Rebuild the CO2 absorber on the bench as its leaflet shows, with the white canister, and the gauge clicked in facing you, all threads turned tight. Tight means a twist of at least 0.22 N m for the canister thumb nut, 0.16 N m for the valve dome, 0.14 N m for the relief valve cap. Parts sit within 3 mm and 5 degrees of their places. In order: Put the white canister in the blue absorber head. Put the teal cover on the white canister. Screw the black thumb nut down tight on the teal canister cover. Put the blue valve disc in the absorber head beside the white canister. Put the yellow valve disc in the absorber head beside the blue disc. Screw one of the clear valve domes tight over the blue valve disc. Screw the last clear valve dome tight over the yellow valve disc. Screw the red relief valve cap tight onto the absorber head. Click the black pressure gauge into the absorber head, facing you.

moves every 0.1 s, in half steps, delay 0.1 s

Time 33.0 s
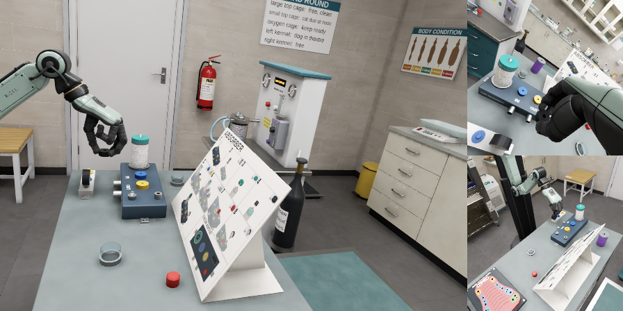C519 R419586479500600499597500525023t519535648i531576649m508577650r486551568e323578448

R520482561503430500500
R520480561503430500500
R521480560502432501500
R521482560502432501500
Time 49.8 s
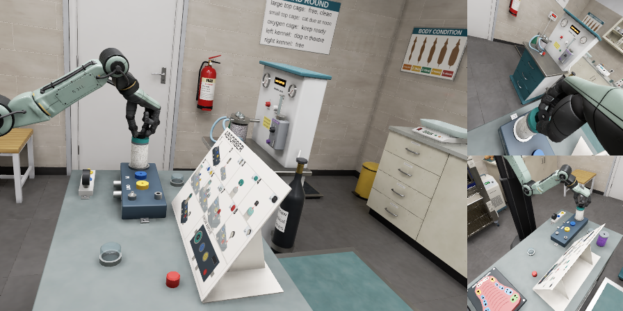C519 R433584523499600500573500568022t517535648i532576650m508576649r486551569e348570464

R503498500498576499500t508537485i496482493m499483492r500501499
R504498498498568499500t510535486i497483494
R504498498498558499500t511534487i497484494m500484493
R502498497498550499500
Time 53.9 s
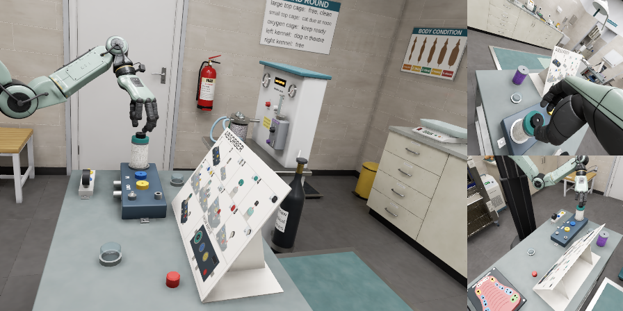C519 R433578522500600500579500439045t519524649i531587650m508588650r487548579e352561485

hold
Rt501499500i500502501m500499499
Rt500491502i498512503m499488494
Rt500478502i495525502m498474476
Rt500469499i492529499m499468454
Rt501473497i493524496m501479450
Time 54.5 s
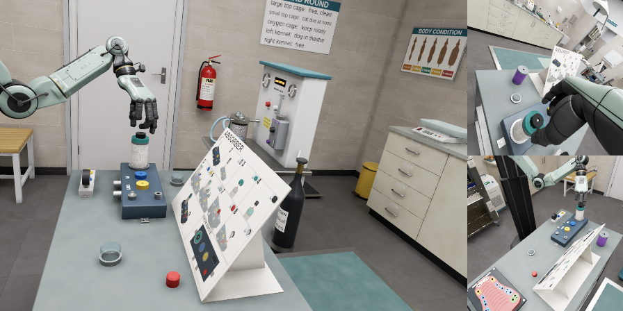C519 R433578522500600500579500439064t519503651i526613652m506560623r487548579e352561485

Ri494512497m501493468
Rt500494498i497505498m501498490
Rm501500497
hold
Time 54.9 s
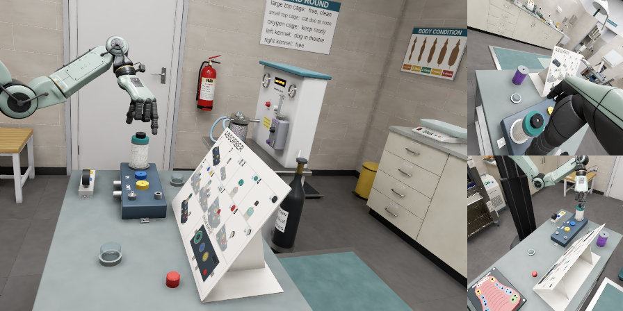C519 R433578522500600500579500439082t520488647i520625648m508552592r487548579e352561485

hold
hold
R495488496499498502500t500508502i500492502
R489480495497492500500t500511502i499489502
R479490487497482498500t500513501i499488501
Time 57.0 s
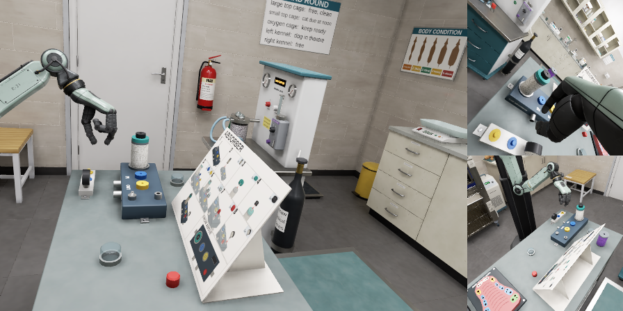C519 R405590503509598481597495523012t520534648i521576650m508553589r487548580e318578452

R475534484493478502500t500498501i499504501
R478538486493482502500r500500501
R483542490496486502500
R489546492497490500500i500501500
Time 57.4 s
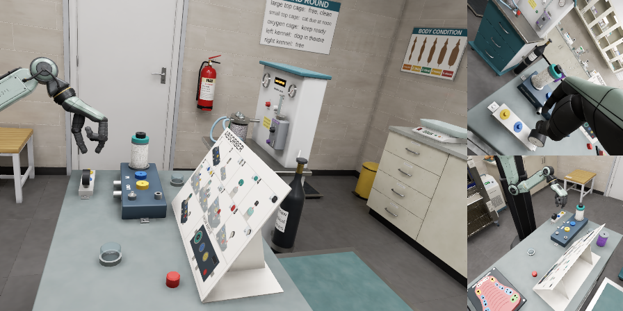C519 R400598499511597478592499540010t519535649i521576650m508553590r487548579e310579444

R492546494497492500500
R495542496
R498534499
R498520499
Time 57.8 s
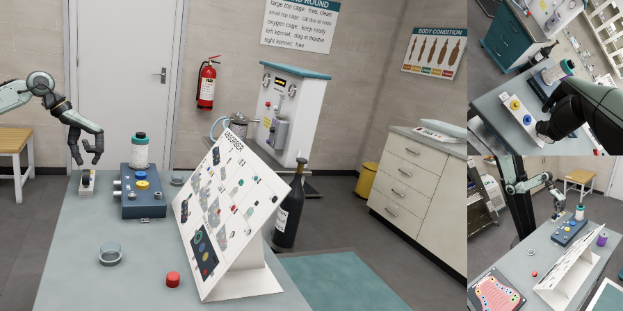C519 R398607498512596476589500546011t519535649i521577650m508553590r487548580e305579440

R500506500
hold
hold
R500508500
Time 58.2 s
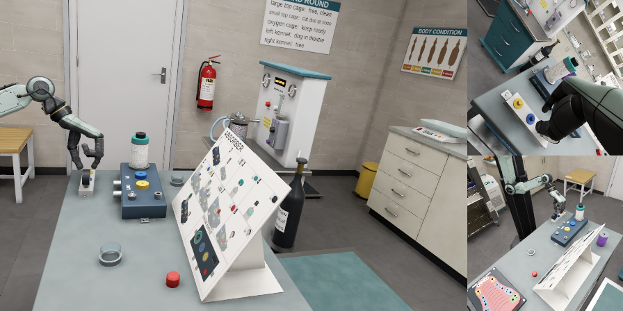C519 R398610498512596476589500546011t519535649i521577650m508553590r487548580e304579439

R500518500
R500530500502500501500
R503536500
R501532498
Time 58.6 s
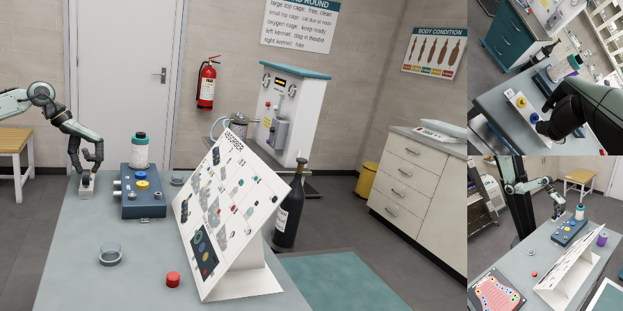C519 R398615498511597477589500545011t519535649i521577650m508553590r487548580e304579439

R500522500
hold
hold
hold
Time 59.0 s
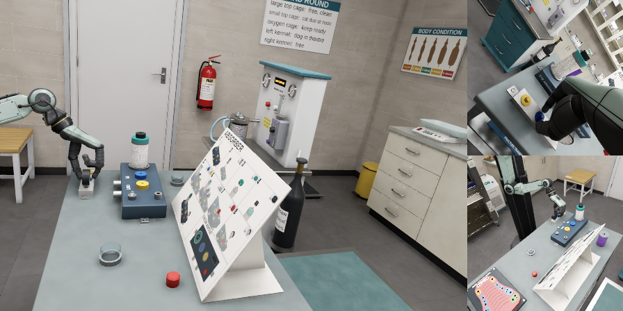C519 R398619498511597477589500546011t519535649i521577650m508553590r487548580e303578438

Rt500504500i500497500
Rt500506500i500496500
Ri500495500
Rt500505500i501495500
Rt500505500i501495500
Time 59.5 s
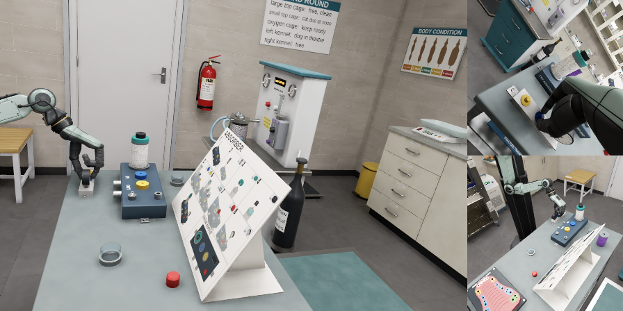C519 R398619498512597477589500546003t520541649i521573650m508553590r487548580e303578438

Rt500505500i501495500
Rt500501499i500499499
R500502500t501505498i501495498m500500498r500500499
Rt501509497i501491497m500499496r500500496
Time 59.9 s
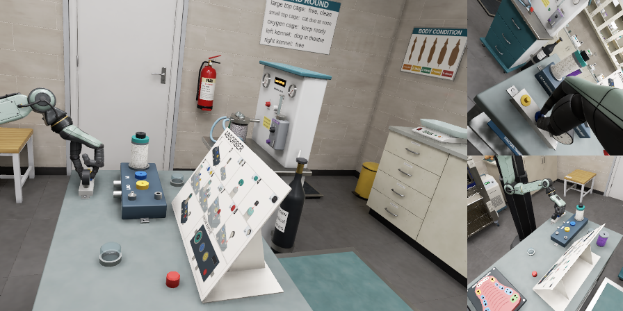C519 R398619498512597477589500546000t519543649i522570650m508553589r487548580e303578438

Rt501510497i501490497
R498494499m500500496r500500496
R500484500t501510497m500500496r500500497
R500474500m500500496r500500497
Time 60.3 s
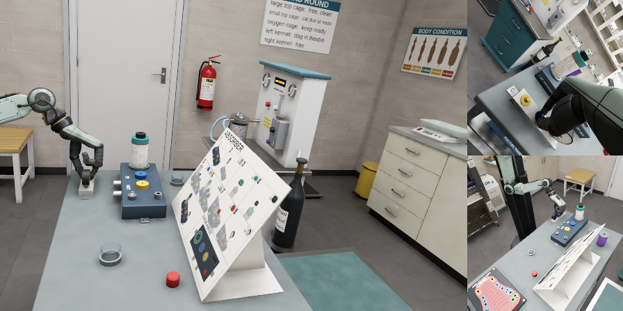C519 R398618498511597477589500546000t519543648i522569650m508552585r487549575e303578438

R501466498m500500496r500501497
R508458496506502502500
R516448492512504507500m500500496r500501497
R527440487520504510500
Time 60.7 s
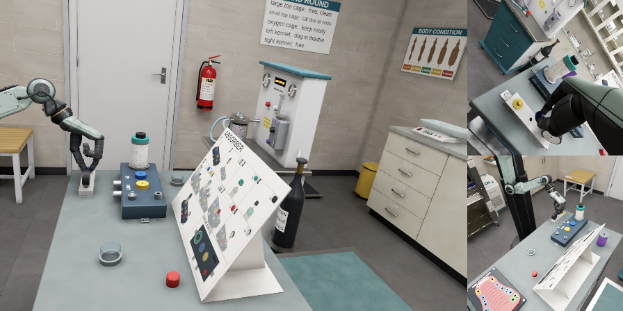C519 R399610498510598480589500545000t519543648i522569650m508552580r487550572e304579439

R536432484523506512500m500500497r500501497
R553434489519506509500
R572450500506506505500m500501498r500501498
R588470512496506499500
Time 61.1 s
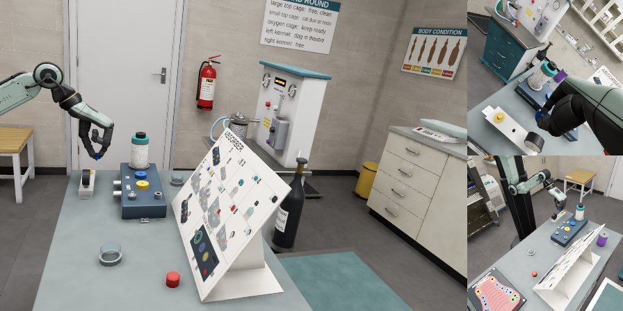C519 R408596496503600494591499541000t519543648i522569650m509553577r487551568e312579445

R598488522486504495500
R597500524480502493500
R590504523481502491500
R575516520484502491500
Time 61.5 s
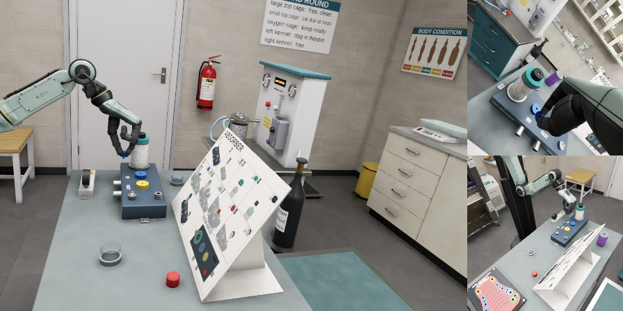C519 R432594500506598483592501538000t519543648i522569650m509553576r487551567e335575458

R557538514489502492500
R536550509492502494500
R515544503
R502528501
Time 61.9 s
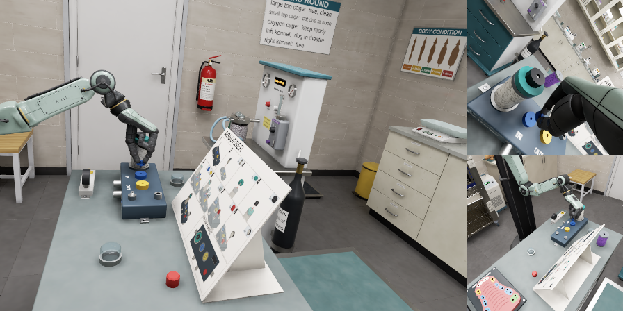C519 R441602502508597476593501537000t519543648i522569650m509553576r487551567e339574460

R497514500
hold
hold
hold
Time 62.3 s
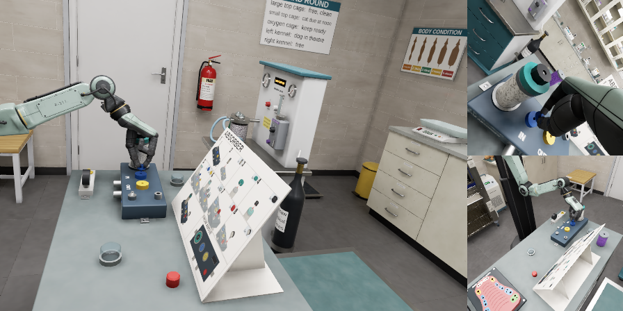C519 R440604502509597476593500537000t519543648i522569650m509553576r487551567e338574460

R497506498502500497500
R495510496504500495500
R497512498
R500510500501500498500
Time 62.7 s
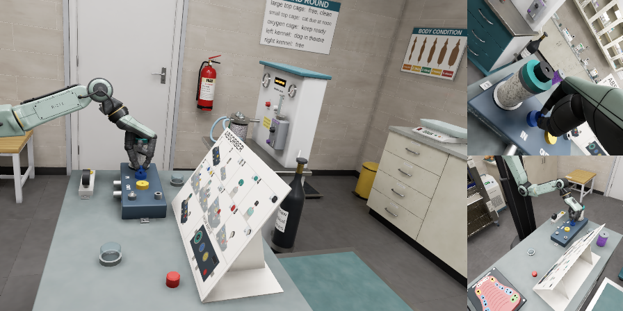C519 R440605502511597478593498537000t519543648i522569650m509553576r487551567e336575459

R500508500
hold
hold
hold
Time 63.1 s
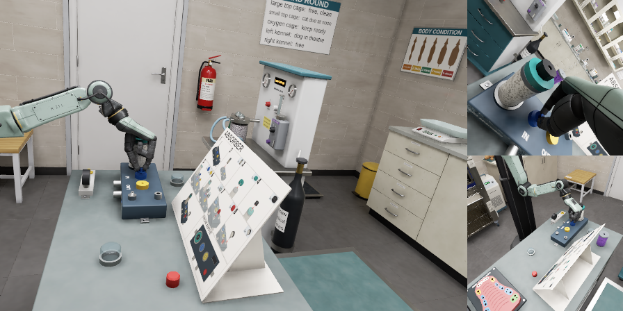C519 R440607502511597478593497537000t519543648i522569650m509553576r487551567e335575458

R500508500
R500516500
R500512500
hold
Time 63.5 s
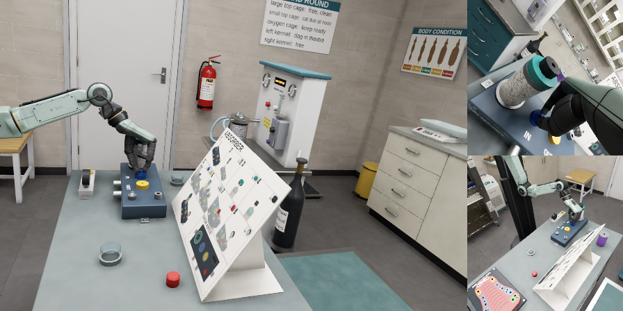C519 R440609502511597478593498537000t519543648i522569650m509553576r487551567e335575458

hold
Rt501505499i501495499
Rt500499500i500499500
Ri500501500
hold
Rt500499500i500501500
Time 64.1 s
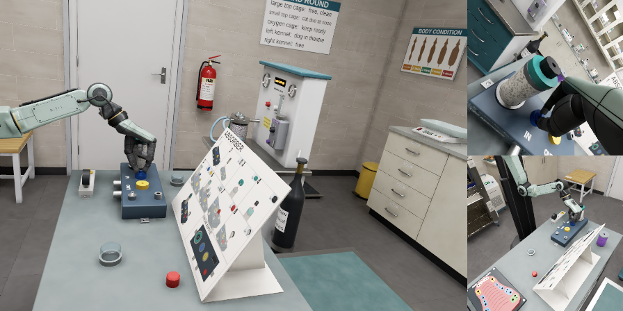C519 R440609502511597478593497537001t519542649i521570650m509553576r487551567e335575458

Ri500502500
Rt500495500i499506500m500500501r500500501
Rt501493500i499508500m500497504r500498506
Ri499508500m500499509r500497508
Rt500497500i499503500m500499506r500498508
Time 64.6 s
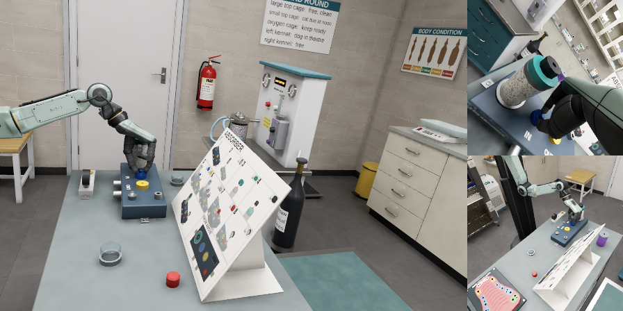C519 R440609502511597478593498537008t519537649i521576650m509552577r487550569e335575458

R500500500501500498500m500500504r500500506
Ri500498500m499500503r500500504
hold
Rm500500503
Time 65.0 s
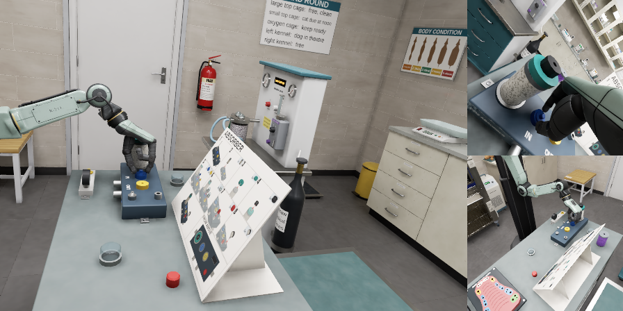C519 R440609502512597478593497537012t519534649i520579650m508551585r487548579e334575458

Rm500500503
R500498500
R500492500m500501502
R500480500
R500460500
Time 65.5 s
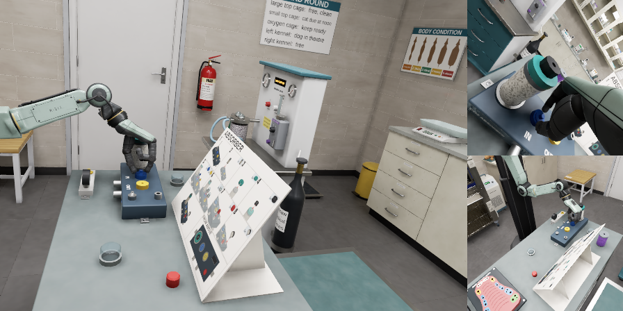C519 R440608502512597478593497537012t519534649i520578650m508552589r487548579e335575458

R500438500
R493428500502498501500
R480434497504496505500
R461452496505494506500
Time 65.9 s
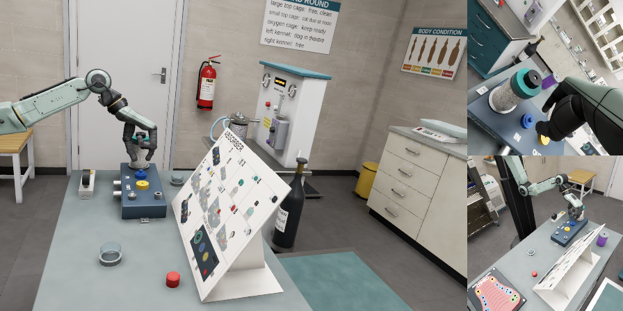C519 R439596502512597479593496538012t519534649i520578650m508552589r487548579e337574459

R439476495509490509500
R419492493513488509500
R403498491515484511500
R395506495516480512500
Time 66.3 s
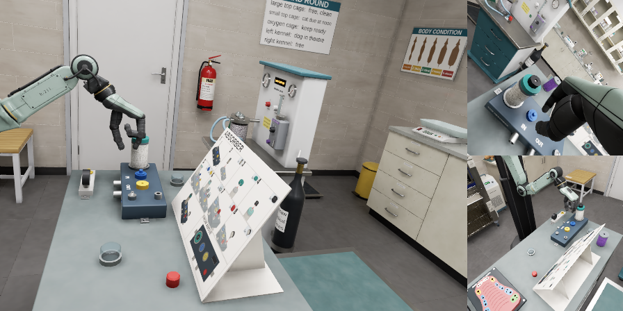C519 R427589501509599487590498544012t519534649i520578650m508552589r487548579e332576456

R394516502515478513500
R403536514512476511500
R420558531509472509500
R441568541504470505500
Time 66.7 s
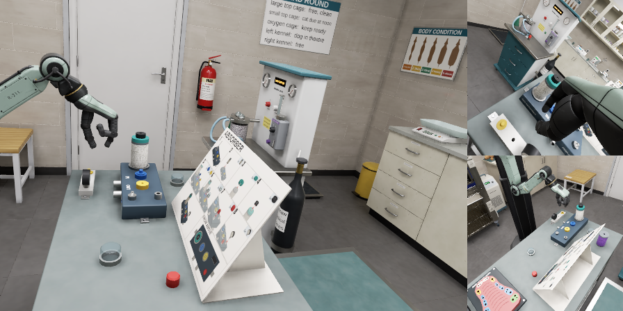C519 R402595503502600498580499560012t519534649i520578650m508552589r487548579e312579445

R457566538503474502500
R473556527502482501500
R487544515502490501500
R494528505
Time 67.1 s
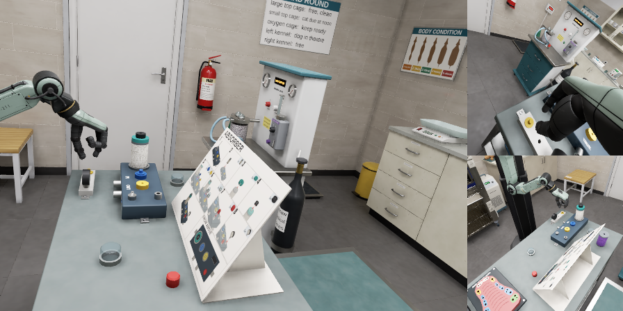C519 R394606510501600500569500572012t519534649i520578650m508552589r487548579e308579443

hold
hold
hold
R503510500t500501500
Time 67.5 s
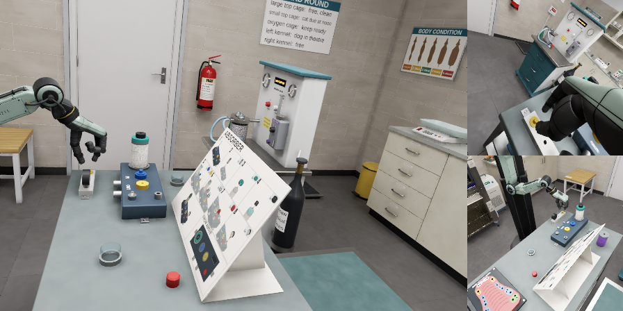C519 R393610511500600500568499573012t519534649i520578650m508552589r487548579e306579442

R503520500
R503530500
R501534498
R500532500
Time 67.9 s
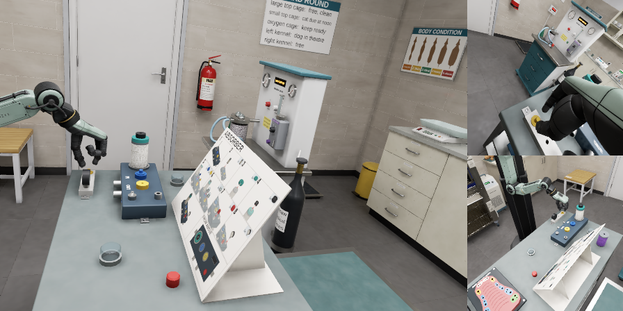C519 R394615511500600500568500573011t519535649i520578650m508552589r487548579e305579442

R500522500
R500512500
hold
hold
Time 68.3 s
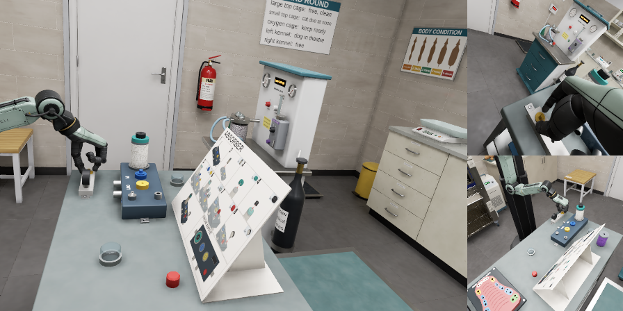C519 R394619511500600500568500573011t519535649i520578650m508552589r487548579e305579441

R498500499
hold
R498500499i500499500
hold
hold
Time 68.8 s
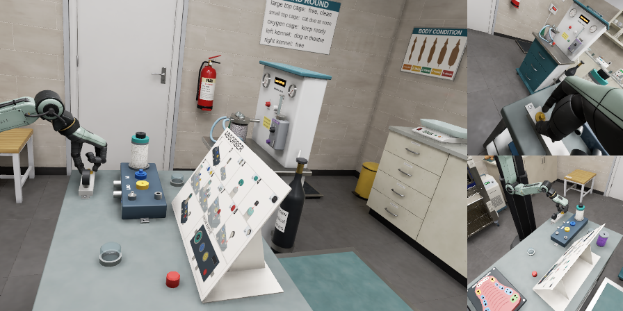C519 R394619511500600500568499573011t519535649i520578650m508552589r487548579e305579441

Ri500499500
Rt500501500i500498500
Rt500505500i501495500
Ri501495500
Rt500504500i501495500
Rt500504500i500495500
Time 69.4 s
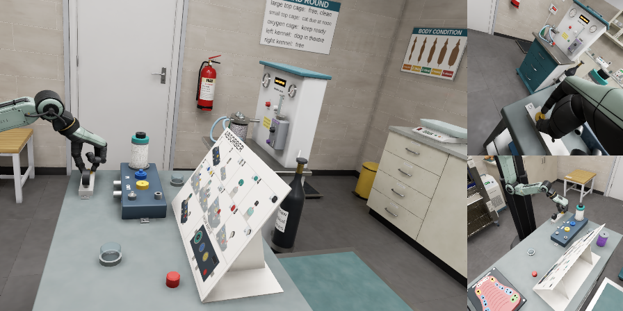C519 R394619511500600501568499573004t520540649i521573650m508552589r487548579e305579441

Rt500504500i500494500
Rt500505500i501494500
Rt500502499i500498499
Rt501506498i501495498m500500499r500500499
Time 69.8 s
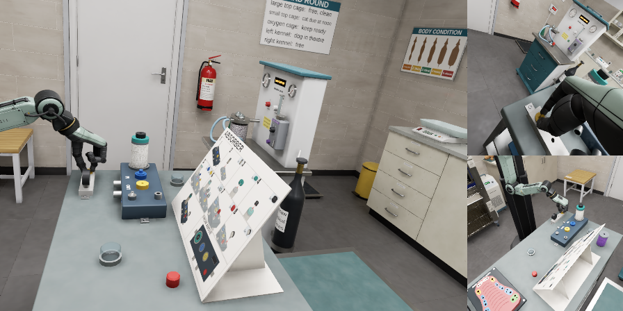C519 R394619511500600501568499573000t519541649i522569651m508552589r487548579e305579441

Rt501509496i502491496m500500496r500500496
R500498500t501510497i502490497
R500490500t501510497m500500496r500500496
R500478500i501490497m500500496r500500497
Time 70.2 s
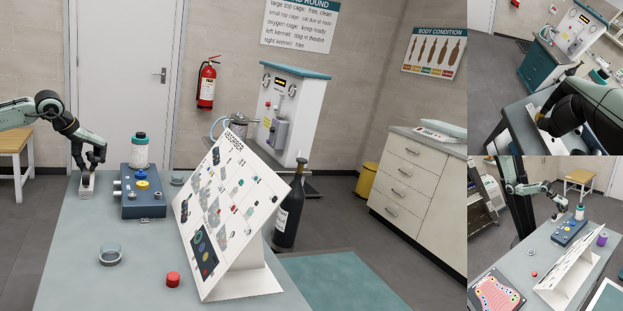C519 R394618511500600500568499573000t520543648i522569650m508552585r487548575e305579441

R500466500m500500496r500500497
R501462498499502502500m500500496r500501497
R512462494
R527468487500504500500m500500496r500501497
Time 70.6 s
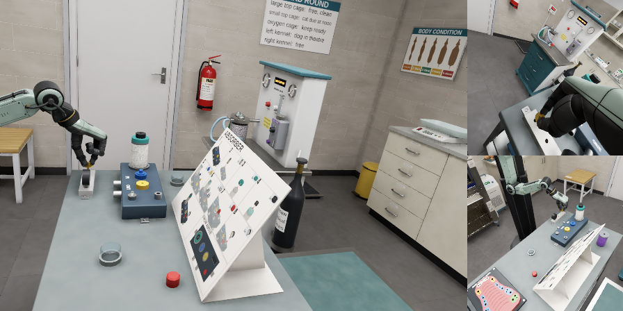C519 R395610510500600500569500573000t520543648i522568650m508552580r487549571e307579442

R549476477500510500500
R569486466500514500500m500501497r500501497
R589488456500516500500
R602486448498518499500
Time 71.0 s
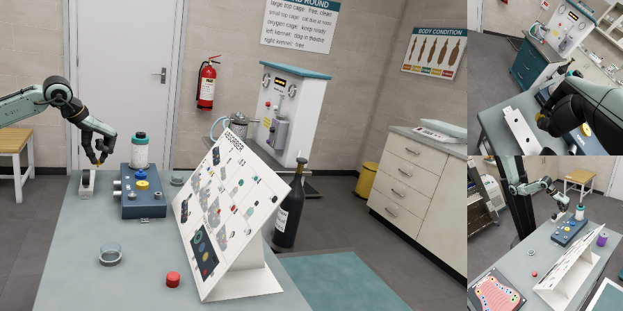C519 R409606503500600501575500566000t520543648i522568650m508553576r487550568e315579447

R606484446498520499500m500501499r500502499
R606486446498522499500
R602486448498520499500
R595486451498518499500
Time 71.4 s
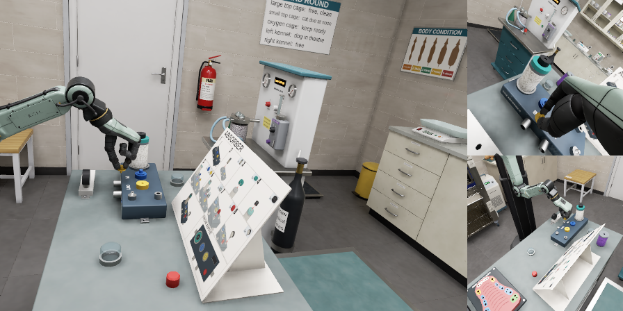C519 R430604492500600500584500555000t520543648i522568650m508554576r487552567e328577450

R578488461498516499500
R558494471500512497500
R536506482500508497500
R516516492
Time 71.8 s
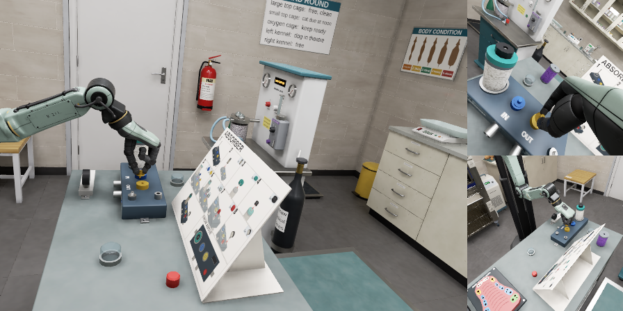C519 R446602484500600500589500545000t520543648i522568650m508554576r487552567e342574450

R504514498
hold
hold
hold
R498506499502500497500
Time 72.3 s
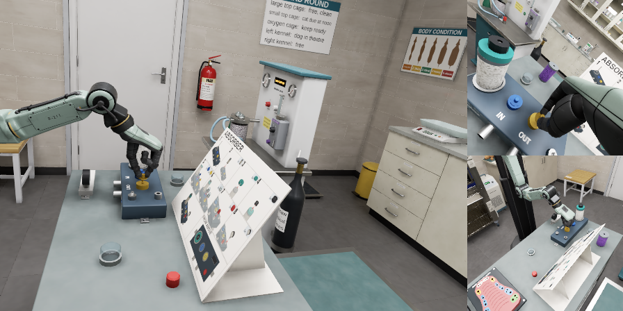C519 R447604484500600500589500545000t520543648i522568650m508554576r487552567e341574450

R498510499504500495500
R498512499
R500510500
hold
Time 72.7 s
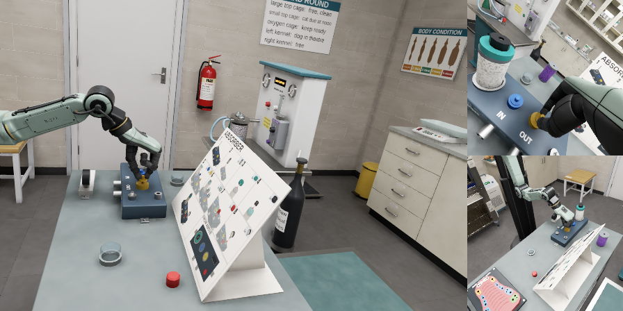C519 R446606484503600501589497545000t520543648i522568650m508554576r487552567e339575450

hold
R500500500
hold
R500502500
R500508500503500500500
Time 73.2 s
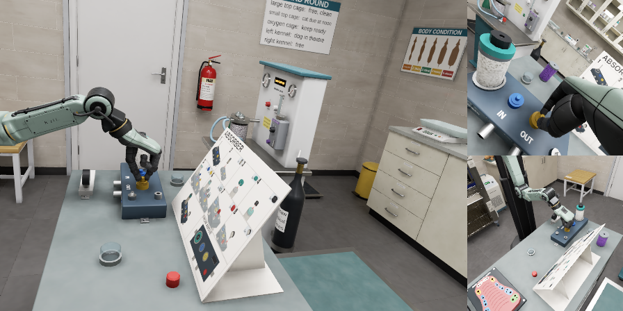C519 R446607484503600501589497545000t520543648i522568650m508554576r487552567e339575450

R500514500
R500512500
R500504500
hold
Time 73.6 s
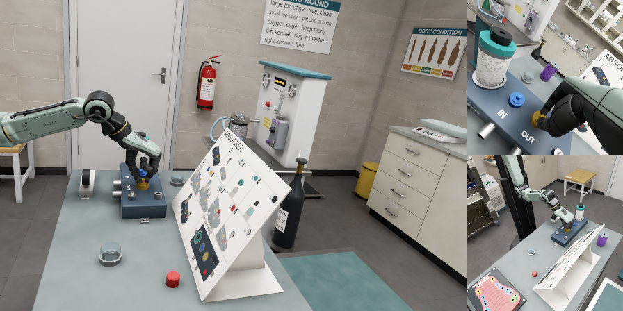C519 R447609484503600503589496545000t520543648i522568650m508554576r487552567e339575449

hold
Rt501505499i501495499
Rt500501500i500501500
Rt500499500
hold
Rt500499500i500501500
Rt500499500
Rt500494500i499506500m500500501r500500501
Rt500491500i498509499m500500502r500498505
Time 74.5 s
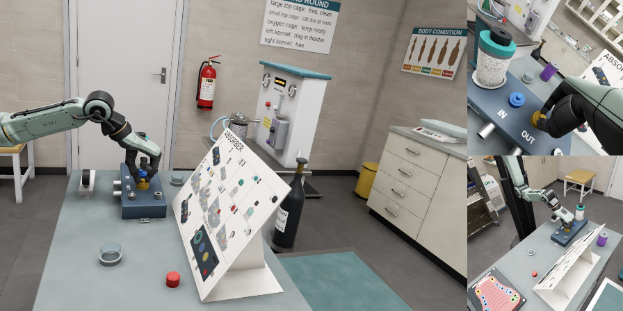C519 R447609484503600503589496545003t519541648i522571650m508554576r487552567e339575449

Rt500491500i498510499m500498508r500498506
Rt500496500i499505500m500499505r500499506
Rt500501500i500500501m500499508r500499506
Rm499500506r500499506
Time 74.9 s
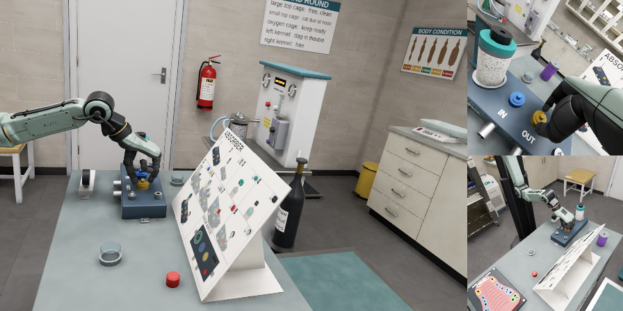C519 R447609484503600503589496545016t519532648i520581650m508553582r487550574e338575449

Rt500502500i500497500m499500506r500498504
Rr500499502
R500492500m500500502
R500480500r500500501
